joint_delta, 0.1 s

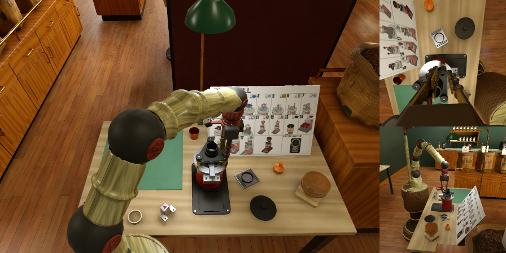R joints 68 7 25 87 0 60 48, 240 -526 257, 0 0 -100, -89 45 0, 25. Torso joints 144. Base. Camera -230 -119 1084, 59 -31 -75, -47 -88 -1

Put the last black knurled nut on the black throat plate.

R500501500499500501505490 B500500500
